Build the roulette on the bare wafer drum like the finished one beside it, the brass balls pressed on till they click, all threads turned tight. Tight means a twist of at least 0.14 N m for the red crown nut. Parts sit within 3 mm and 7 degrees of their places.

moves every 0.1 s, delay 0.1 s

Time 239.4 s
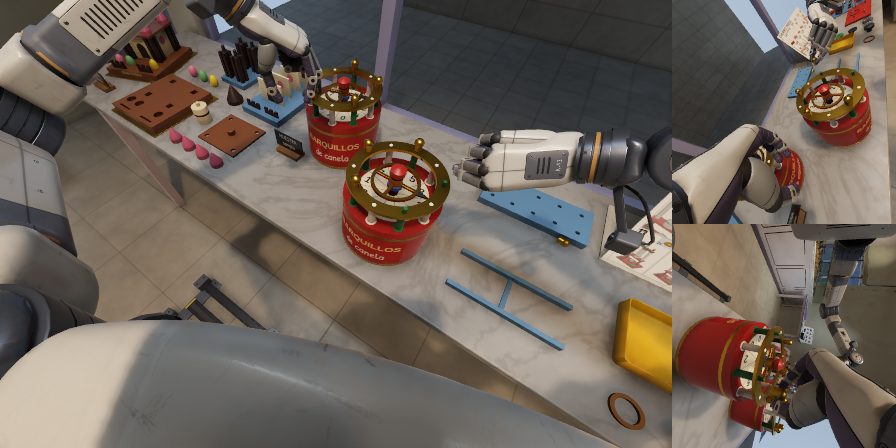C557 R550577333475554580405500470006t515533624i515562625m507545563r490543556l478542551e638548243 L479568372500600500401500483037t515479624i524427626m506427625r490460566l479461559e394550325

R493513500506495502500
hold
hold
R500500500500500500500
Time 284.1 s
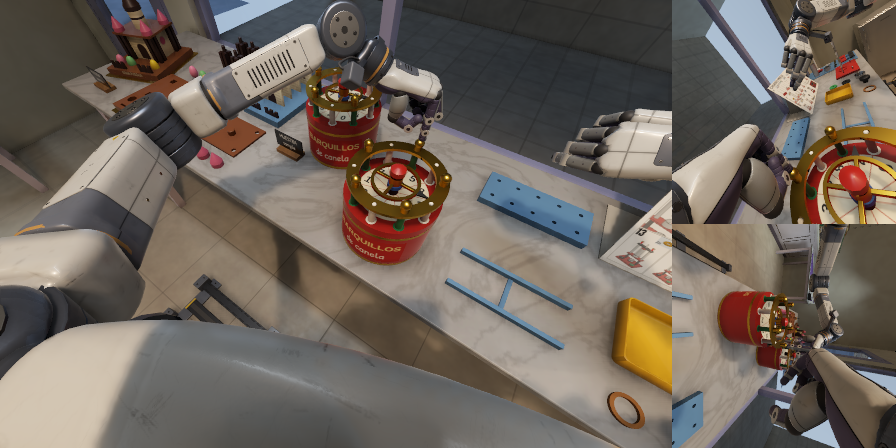C557 R590568330507564576400500509019t515523624i516571626m507544574r490540566l478539560e639548220 L539580359530595489405531507000t521456580i517451625m506456574r490460567l478461560e430565340

hold
hold
hold
L499503501
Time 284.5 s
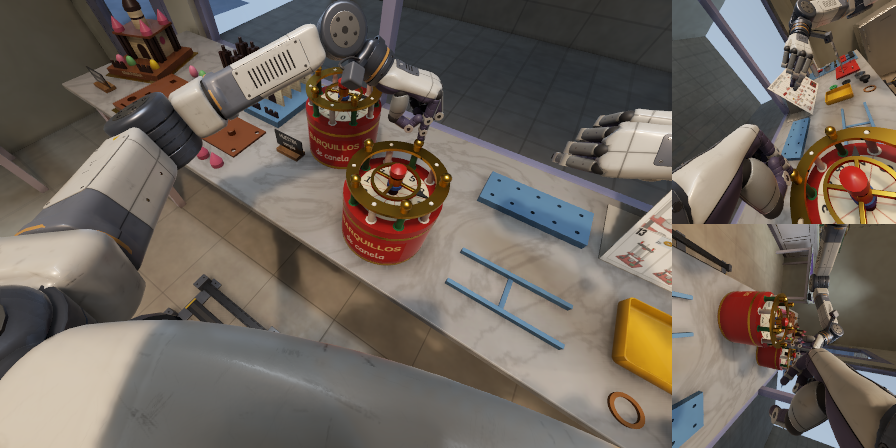C557 R590568330507564576400500509019t515523624i516571626m507544574r490540566l478539560e639548220 L539580359530595489405531507000t521456580i518454624m506456574r490460567l478461560e430565340

L499492501
L500481501
L496473502
L477476510500499500500e486487499
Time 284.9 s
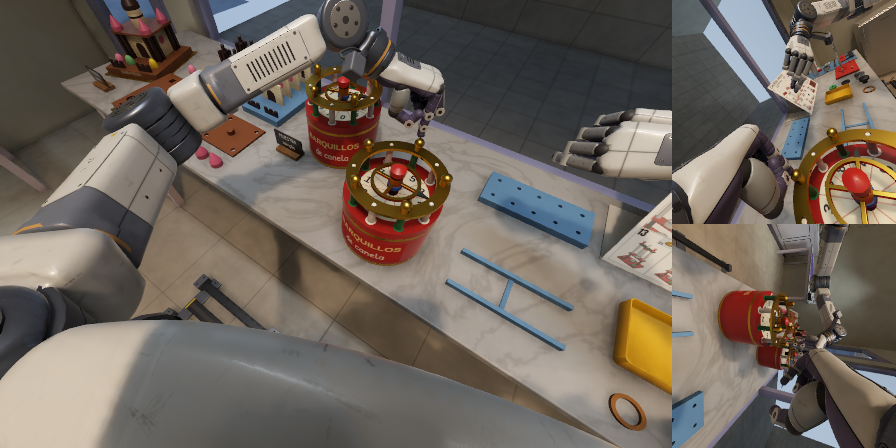C557 R590568330507565576400500509019t515523624i516571626m507544574r490540566l478539560e639548219 L539575359528595488405529507000t521456580i518455624m506456574r490460567l478461560e430561340

L457485520500498500500e470492494
L443492528500497500500e464497491
L440497529500497500500e464499489
L440497529500497500500
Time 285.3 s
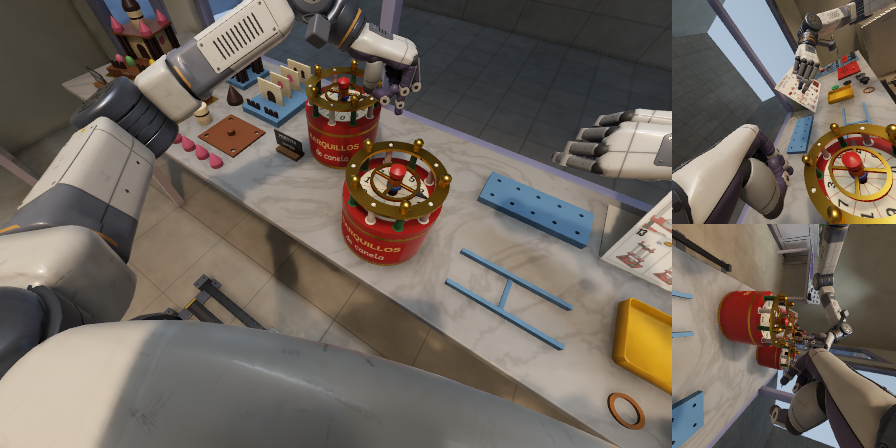C557 R590568330507565576400500509019t515523624i516571626m507544574r490540566l478539560e639548219 L521570368529595489404529504000t521456580i518455624m506456574r490460567l478461560e417559337

L440496528500497500500
L443497527
L447498526500498501500
L459498521500498501500
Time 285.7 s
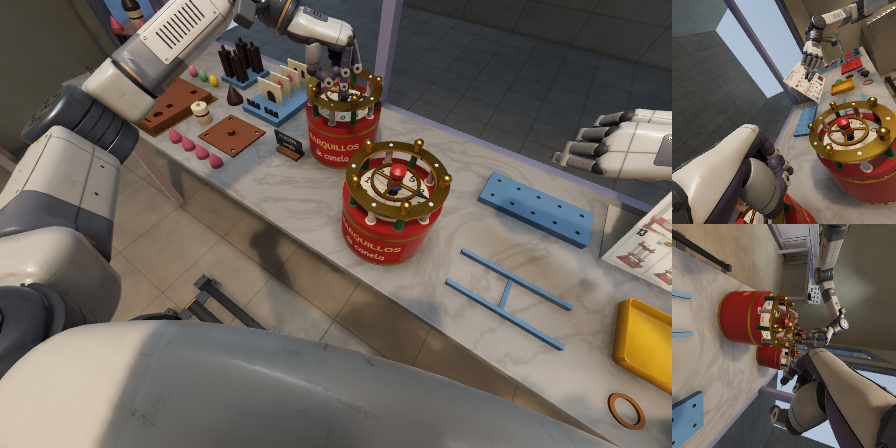C557 R590568330507564576400500509019t515523624i516571626m507544574r490540566l478539560e639548219 L497568379529595490405530501000t521456580i518455624m506456574r490460567l478461560e407559332

L472498514e491494496
L486499507
hold
hold
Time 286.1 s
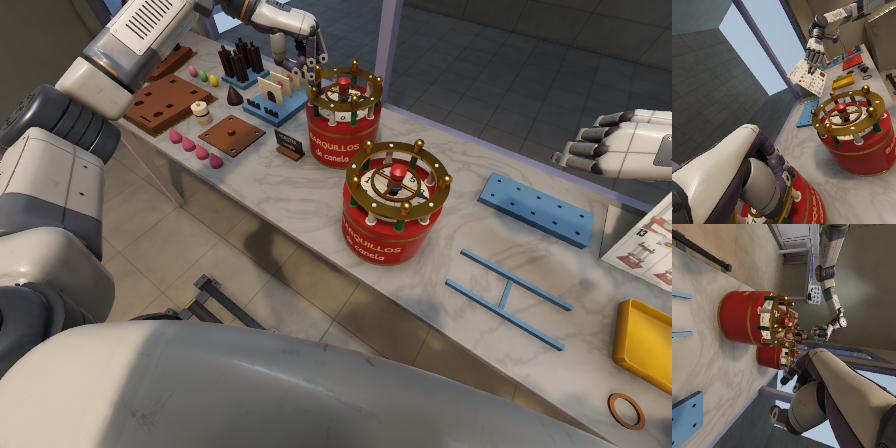C557 R590568330507565576400500509019t515523624i516571626m507544574r490540566l478539560e639548219 L487568384529595491404529499000t521456580i518455624m506456574r490460567l478461560e404558331

hold
hold
hold
hold
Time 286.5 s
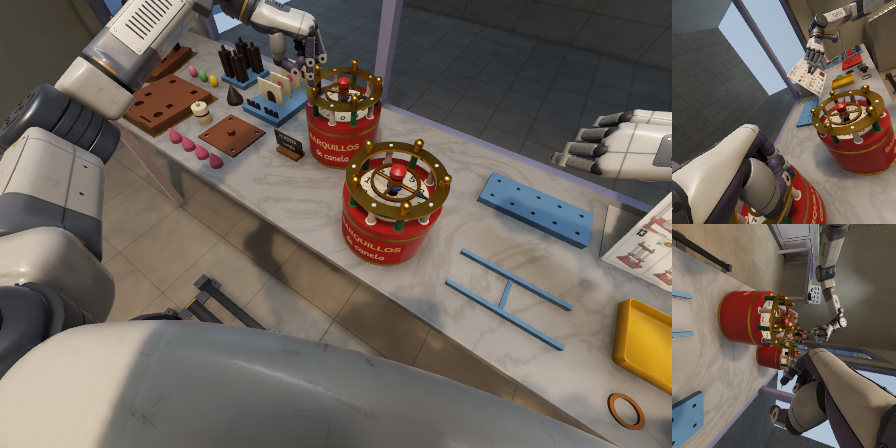C557 R590568330507565576400500509019t515523624i516571626m507544574r490540566l478539560e639548219 L487568384529595491404529499000t521456580i518455624m506456574r490460567l478461560e404558331

hold
hold
hold
hold
